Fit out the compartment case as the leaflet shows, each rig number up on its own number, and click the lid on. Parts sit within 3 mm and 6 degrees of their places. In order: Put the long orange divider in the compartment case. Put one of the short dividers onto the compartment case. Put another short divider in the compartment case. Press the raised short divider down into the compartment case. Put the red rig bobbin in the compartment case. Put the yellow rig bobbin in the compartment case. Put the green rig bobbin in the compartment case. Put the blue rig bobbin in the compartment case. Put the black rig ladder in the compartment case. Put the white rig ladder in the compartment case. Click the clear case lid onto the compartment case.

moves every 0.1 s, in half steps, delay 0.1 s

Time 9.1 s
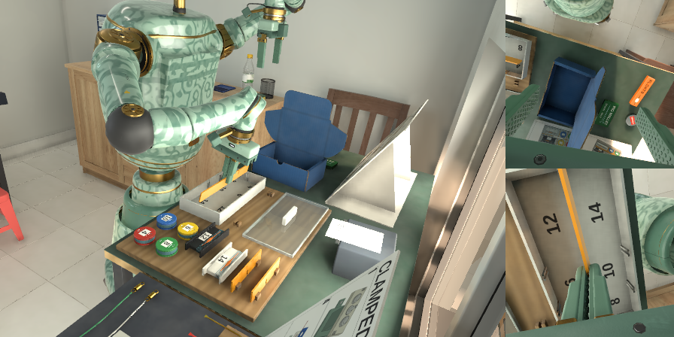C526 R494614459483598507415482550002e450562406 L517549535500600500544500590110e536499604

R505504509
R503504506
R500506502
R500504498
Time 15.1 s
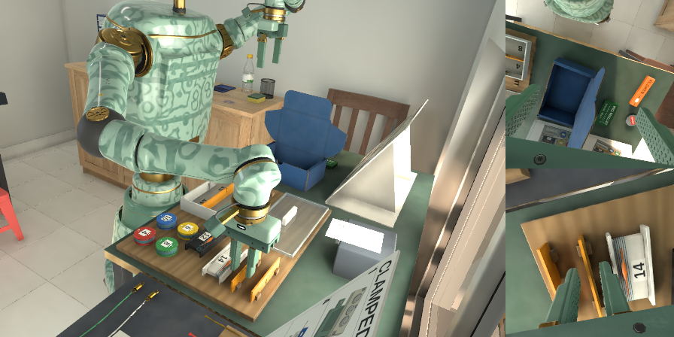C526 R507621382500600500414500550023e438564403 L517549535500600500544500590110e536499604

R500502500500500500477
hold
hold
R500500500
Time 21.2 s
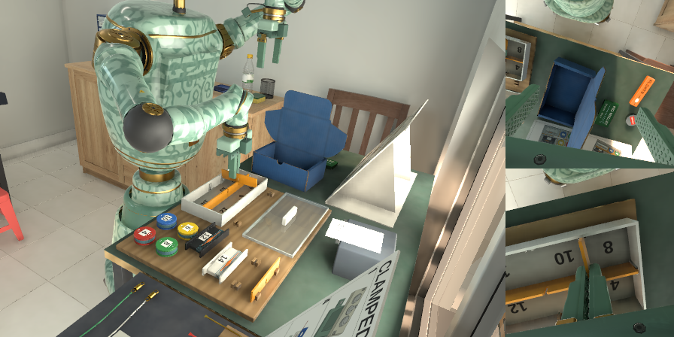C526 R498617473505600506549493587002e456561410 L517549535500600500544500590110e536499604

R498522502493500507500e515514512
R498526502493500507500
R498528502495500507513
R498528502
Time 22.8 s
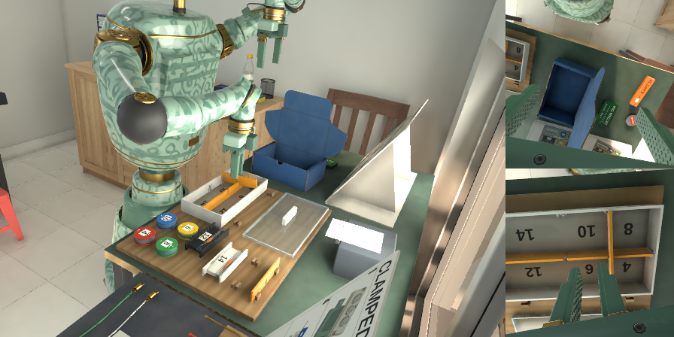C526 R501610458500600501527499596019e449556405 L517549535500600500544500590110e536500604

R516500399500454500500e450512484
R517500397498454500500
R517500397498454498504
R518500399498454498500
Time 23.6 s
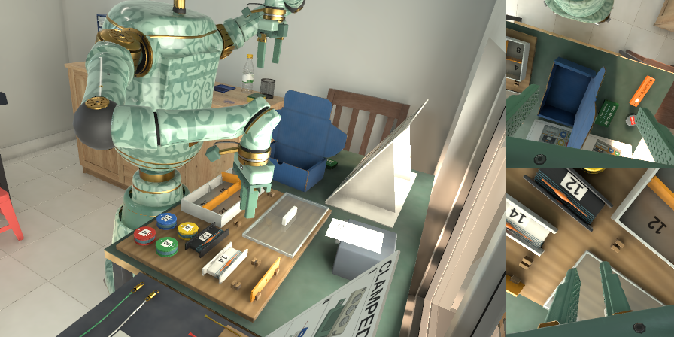C526 R508610412500600501458499591024e437559401 L517549535500600500544500590110e536500604

R519500398498454498503
R519500398498454500500
R518500399498454500500
R519500412498458498500
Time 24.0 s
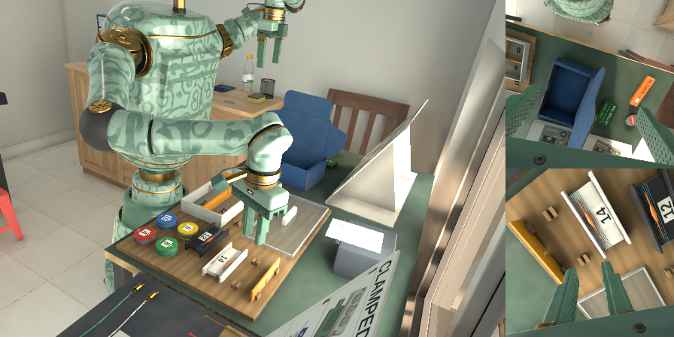C526 R512610389499600501429499570027e443560403 L517549535500600500544500590110e536500604

R515500427496466498500
R510498449496476498500
R506498468498484500500
R504498484
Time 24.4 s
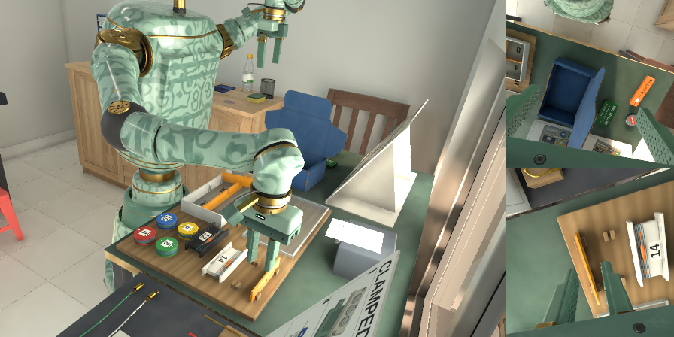C526 R514610375500600501415499552027e450559406 L517549535500600500544500590110e536500604

hold
R502500500
R500500500498500500500
hold
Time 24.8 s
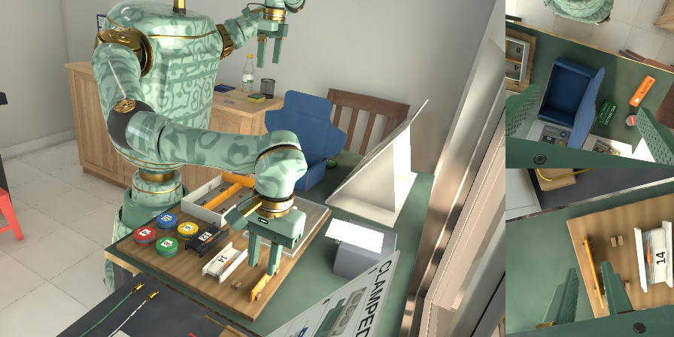C526 R515610373500600501414499550027e450559406 L517549535500600500544500590110e536500604

R500502502
R503514508
R504530515500500498497
R504542515
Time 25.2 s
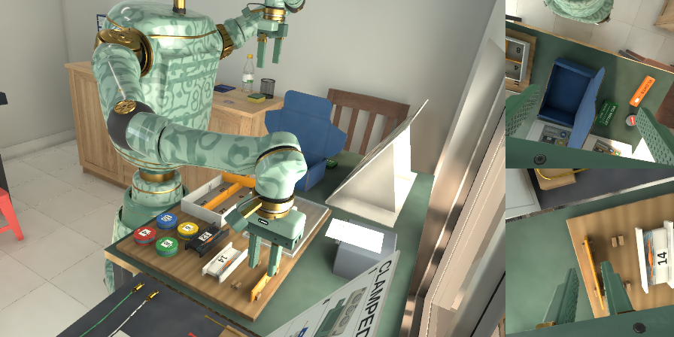C526 R515613375500600500414500550026e450561406 L517549535500600500544500590110e536500604

R503546510500498500500
R503536506
R501526504
R500512502
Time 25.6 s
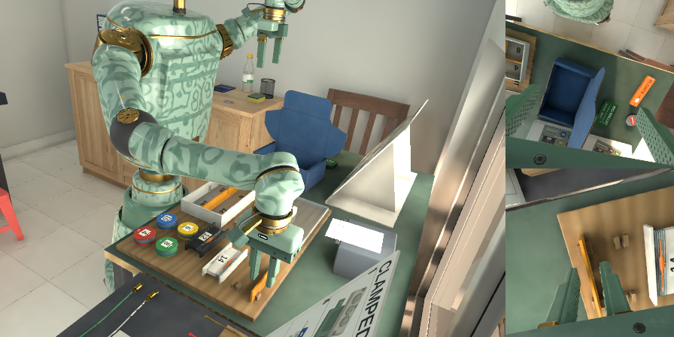C526 R516622377500600500413500550024e451565408 L517549535500600500544500590110e536500604

R498502500498500500476
hold
R500498500
R500500500
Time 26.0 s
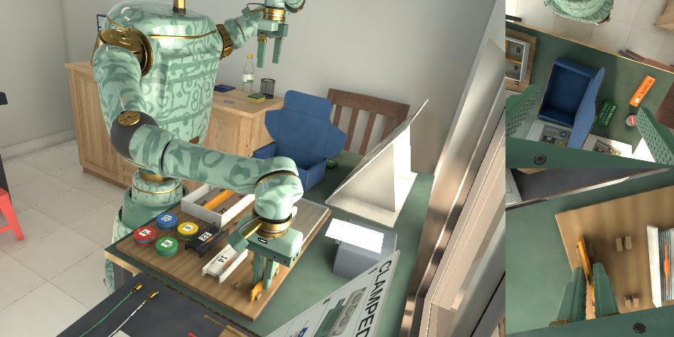C526 R516623376500600499413500550002e451565408 L517549535500600500544500590110e536500604

hold
hold
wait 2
R500478500
R500456504500504498500
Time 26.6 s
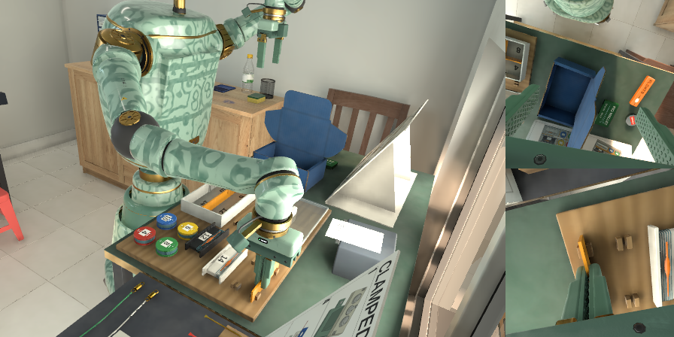C526 R516622376500600499413500549002e451564408 L517549535500600500544500590110e536500604

R491442527502516498500
R483444556502530500500
R474464579502542502500
R470486595502550502500
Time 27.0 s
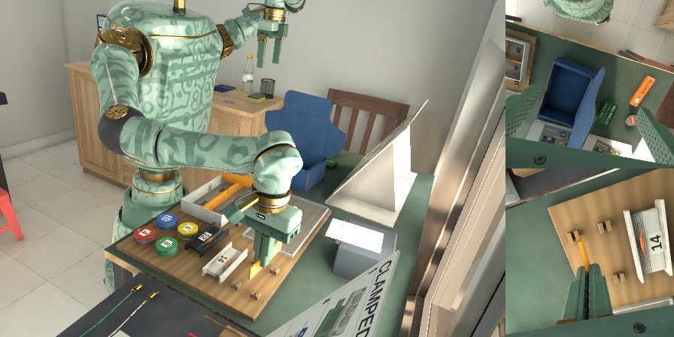C526 R514611385501600499422502563002e442561403 L517549535500600500544500590110e536500604

R467498601502552502500
R467500601504552502500
R467500601504554502500
R467500601502554502500
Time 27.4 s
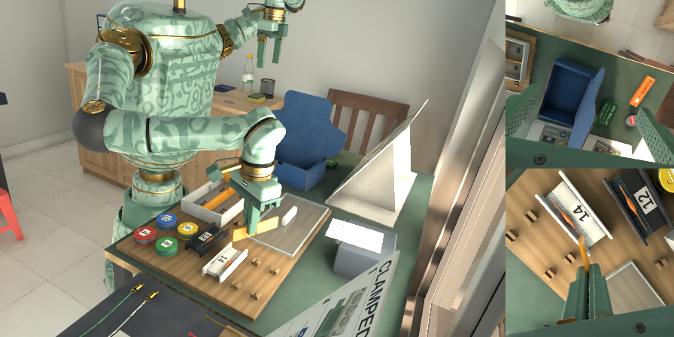C526 R507610406500600499453501588002e435559401 L517549535500600500544500590110e536500604

R467500601502554500500
R467500601502554500500
R469500601504554502500
R469500601504554502500
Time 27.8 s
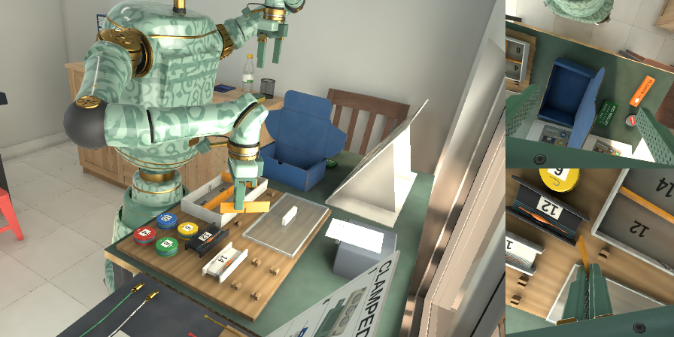C526 R501610428501600499492501600002e435557401 L517549535500600501544500590110e536500604

R469500601502554502500
R470500599500552500500
R471500589500546500500
R477500576502540500500
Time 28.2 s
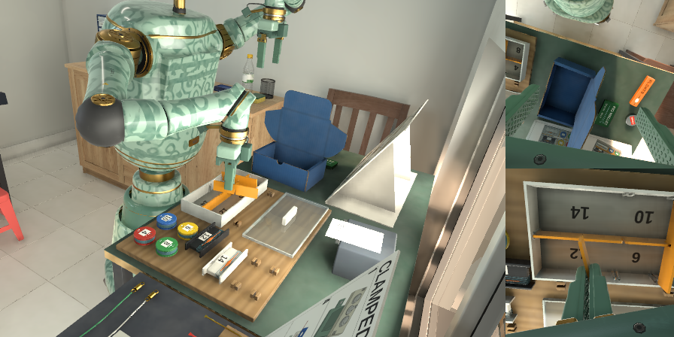C526 R495610450500600499531501595002e442556402 L517549535500600501544500590110e536500604

R483500554502528500500
R488500533502518502500
R494498515
hold
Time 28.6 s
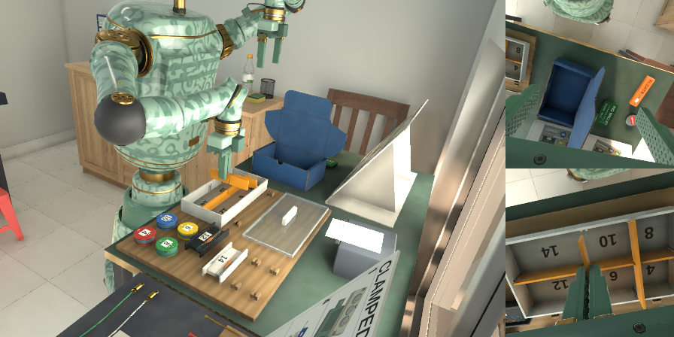C526 R491610460499600500549500587002e447556404 L517549535500600500544500590110e536500604

hold
hold
R498506500491500509500
R498512500482502516500
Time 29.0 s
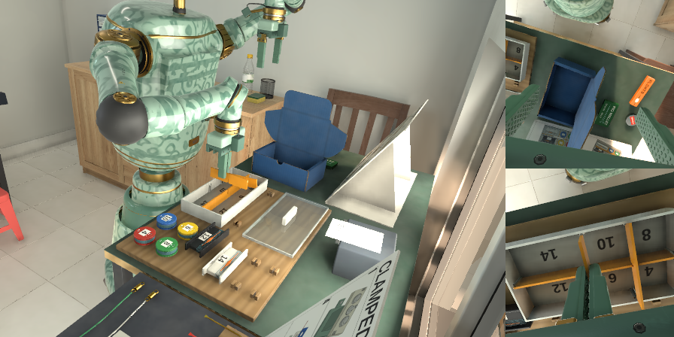C526 R491611460496600498549504587002e449555404 L517549535500600500544500590110e536500604

R500510498482502516500
R500508498486500512500
R498508500493498507500
R500508500500500504500
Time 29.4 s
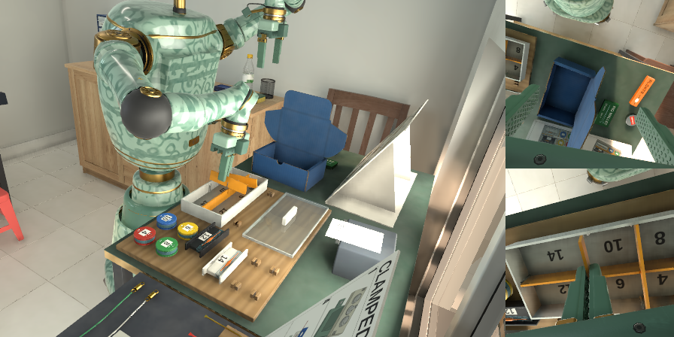C526 R491613460487598488548517586002e457553408 L517549535500600500544500590110e536500604

R504506497502500502500
R507502495
R504504497
R502506500
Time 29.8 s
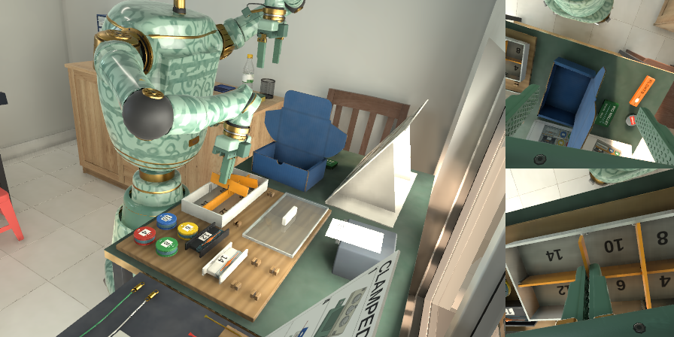C526 R492615459486598488548517586002e457554408 L517549535500600500544500590110e536500604

R500506502498498498500
R498506504498496498500
R500506504500494498500
R500506504500496498500e498514502
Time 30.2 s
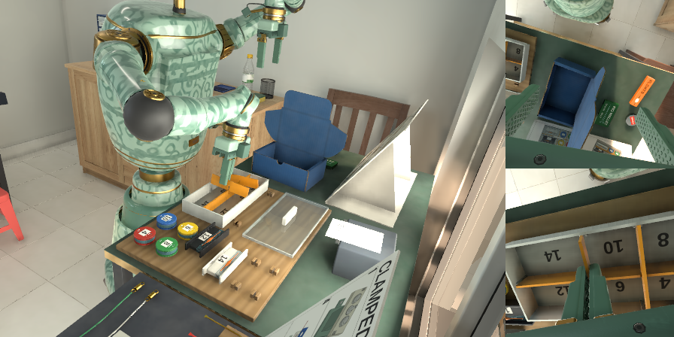C526 R493616459488598487546517587002e457555408 L517549535500600500544500590110e536500604

R500504504
R500504502498502498500
R500504502498506498500
R502504502498508498500
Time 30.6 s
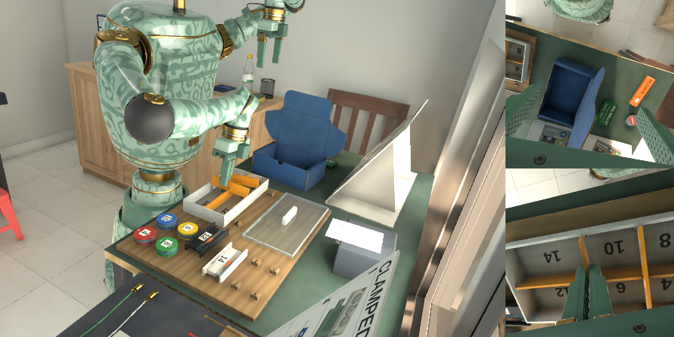C526 R493616460489598486547518586002e457556409 L517549535500600500544500590110e536500604

R502504502500508496500
R500504502
R496502501509502493500
R496502500518498488500
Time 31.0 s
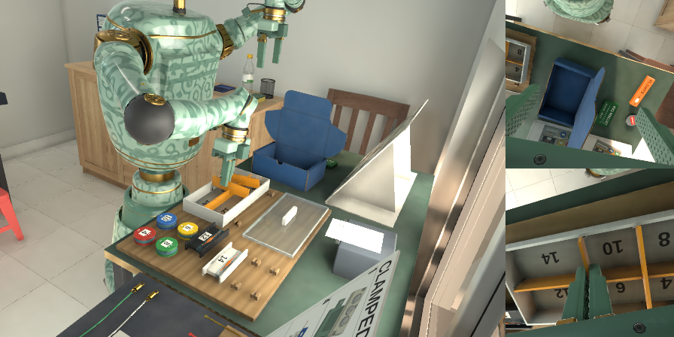C526 R493617460492599489551514585002e455557408 L517549535500600500544500590110e536500604

R497502496513498492500
R498500498
hold
hold
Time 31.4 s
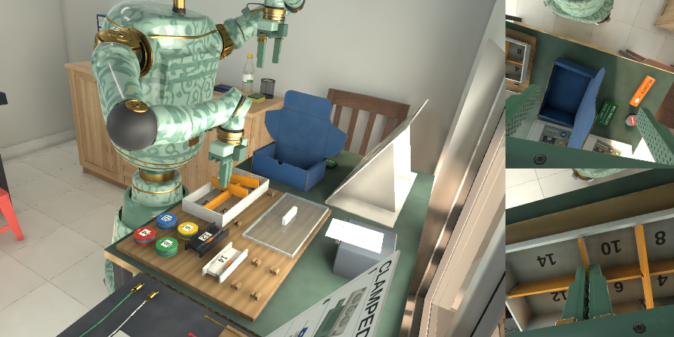C526 R493617460496600494551507586002e450559406 L517549535500600500544500590110e536500604

hold
R498510500504500497500
R498520500507500495500
R498520498507500495500
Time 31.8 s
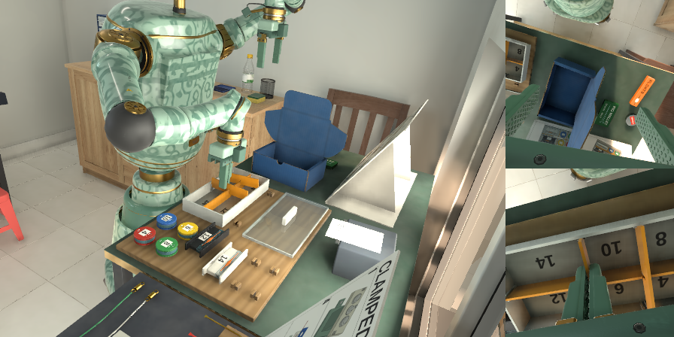C526 R492619460498600497551504586002e448561406 L517549535500600500544500590110e536500604

R500516498507500495514
R500510500
R500502500502500500500
hold
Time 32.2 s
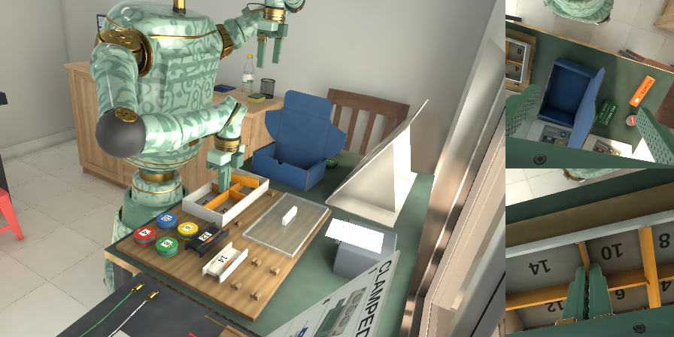C526 R492622459500600500550500586002e445563405 L517549535500600500544500590110e536500604

hold
hold
hold
R498498502
hold
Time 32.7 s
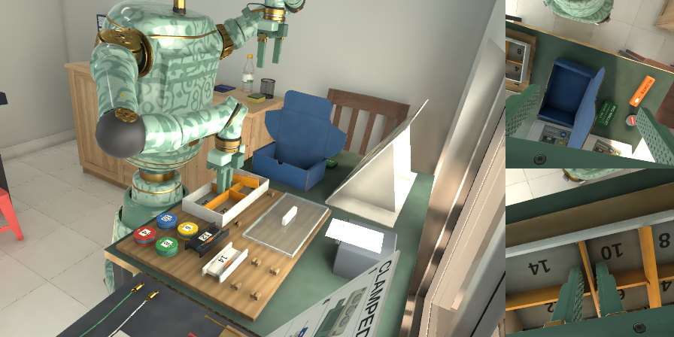C526 R492622459499600501551500586016e445563405 L517549535500600500544500590110e536500604

hold
hold
R500478500
R502454500500500500518
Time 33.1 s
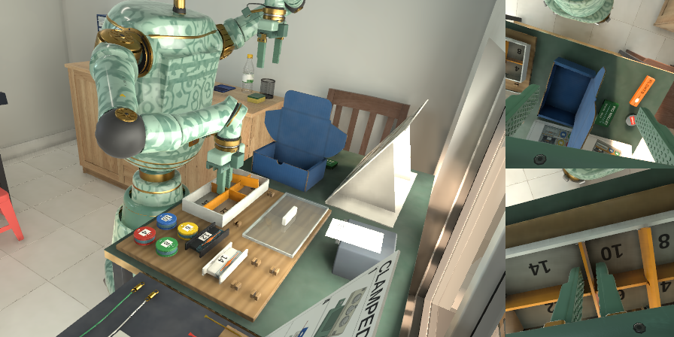C526 R492620459500600501550500586016e445562405 L517549535500600500544500590110e536500604

R518440500
R538438499500500500529
R557460497e540482515
R565486498498500500511
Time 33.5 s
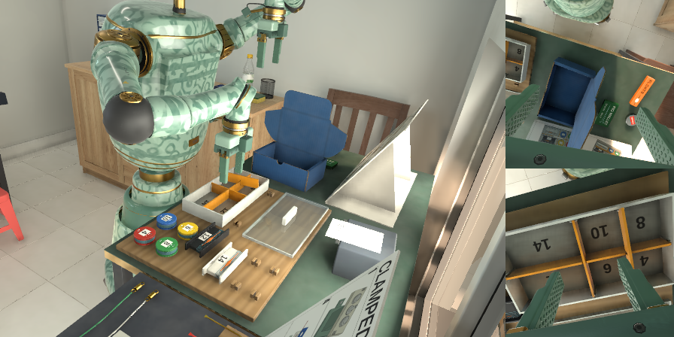C526 R500608459500600501551500586063e452555406 L517549535500600500544500590110e536499604

R552498500
R534500500500500498500
R516500500
hold
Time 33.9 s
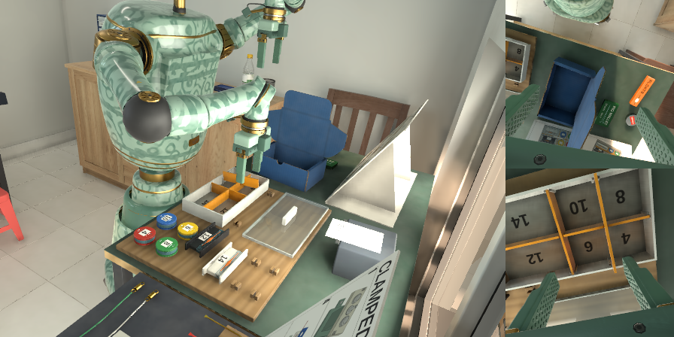C526 R509608459500600500551500586074e457556408 L517549535500600500544500590110e536499604

hold
R500518500
R502538500
R502546500
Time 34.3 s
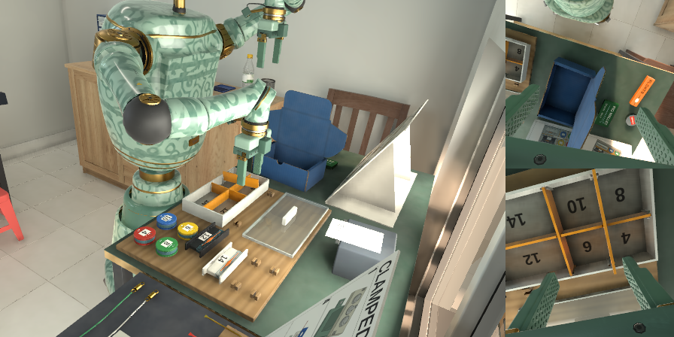C526 R509612459500600500551500586074e457558409 L517549535500600500544500590110e536499604

R500544500
R498536500
R498526500
R500514500
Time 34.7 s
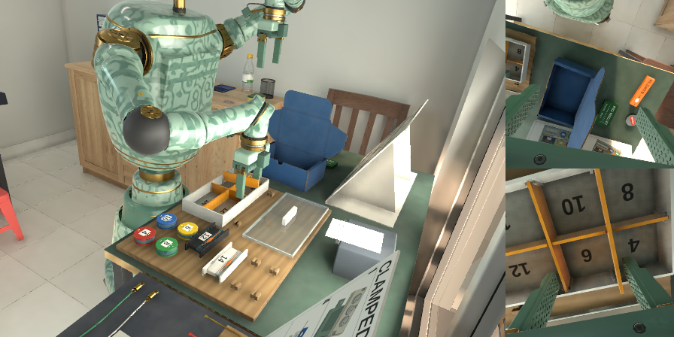C526 R509620459500600500551500586074e456563410 L517549535500600500544500590110e536499604

hold
hold
R500498500498500500487
hold
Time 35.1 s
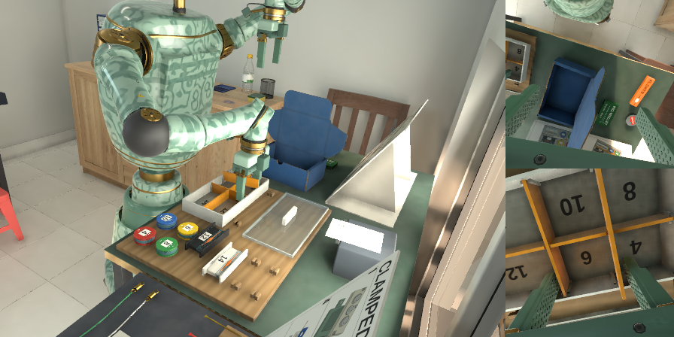C526 R509621459500600500551500586063e456564410 L517549535500600500544500590110e536499604

hold
hold
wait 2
R498498502500500500507
hold
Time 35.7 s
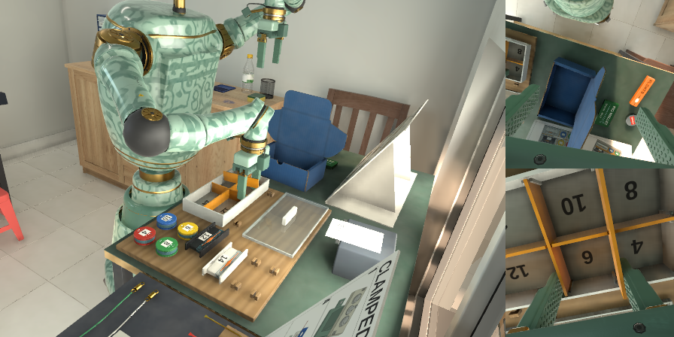C526 R509621459500600499551500586068e456564410 L517549535500600500544500590110e536499604

R500500500
R500500500
R500490500
R500472500
R496460501
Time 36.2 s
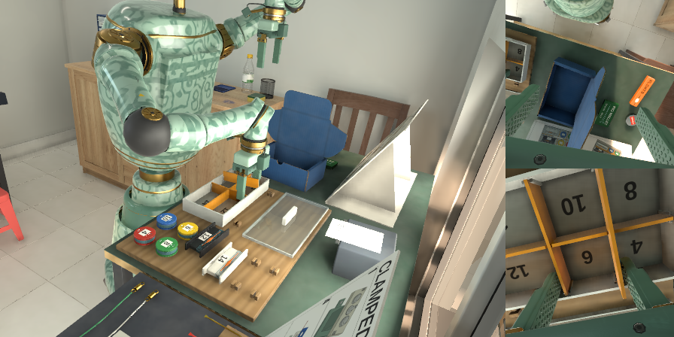C526 R509620459500600499550500586068e456562410 L517549535500600500544500590110e536499604

R489454505
R485462508
R481482510e497496496
R485496508
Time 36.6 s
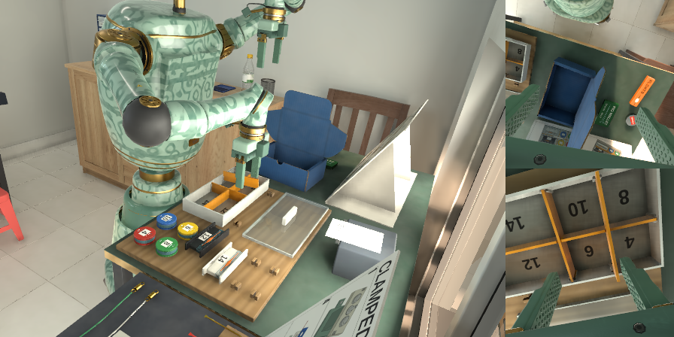C526 R507611460501600499550500586068e456558408 L517549535500600500544500590110e536500604

hold
R498498502
R498500502500500500480
hold
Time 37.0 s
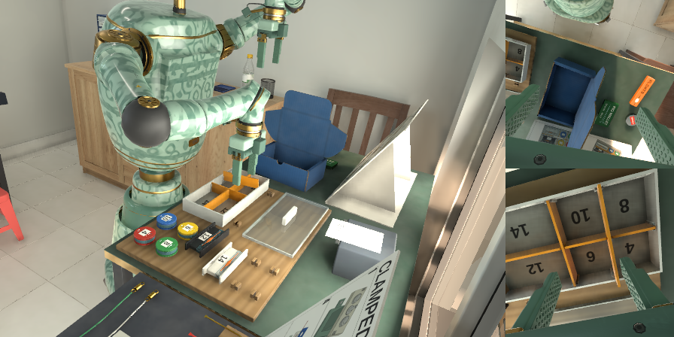C526 R505611461500600499551500586068e456558408 L517549535500600500544500590110e536500604

hold
hold
hold
R500504500
R500510500
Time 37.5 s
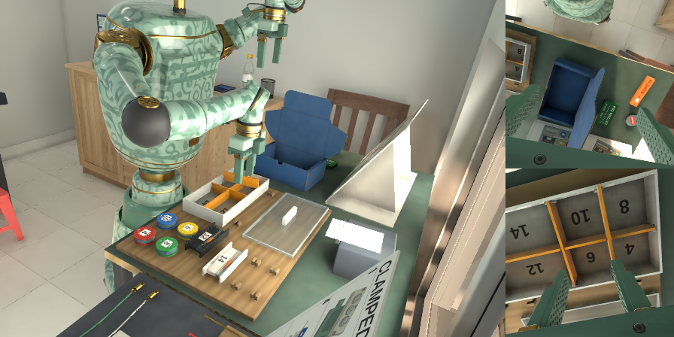C526 R505612461500600499551500586048e456558408 L517549535500600500544500590110e536500604

R500514500
R500514500
R498518500
R498520500
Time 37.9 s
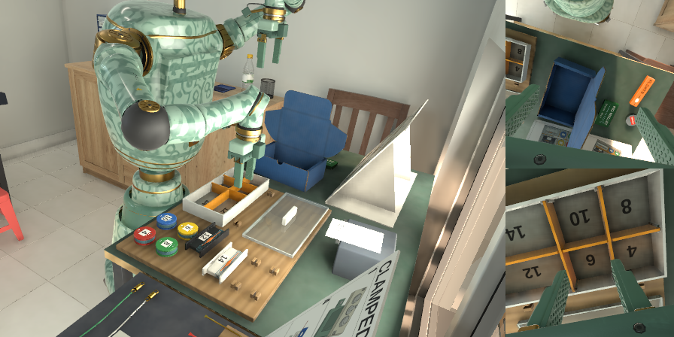C526 R505615461500600499551500586048e456561409 L517549535500600500544500590110e536500604

R500518502
R500516502
R498510500
R498506500
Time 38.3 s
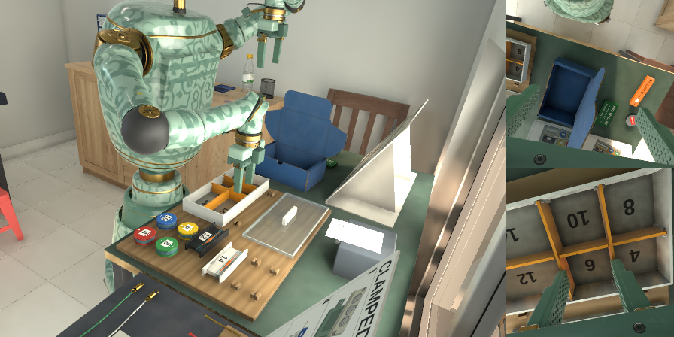C526 R505618461501600500551500586048e455562409 L517549535500600500544500590110e536500604

hold
hold
hold
R496486498
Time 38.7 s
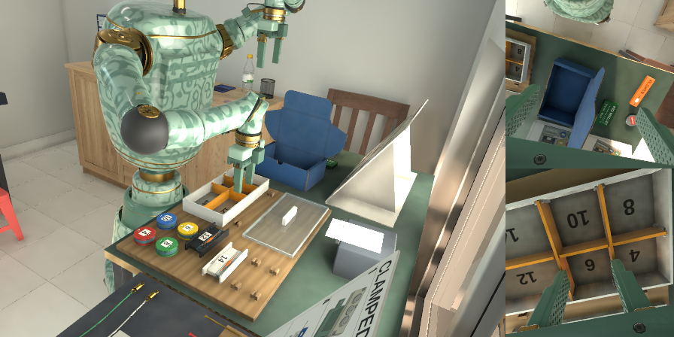C526 R505618461501600500551500586048e455562409 L517549535500600500544500590110e536500604

R491468493
R471460472
R450466449500500500503
R437480436
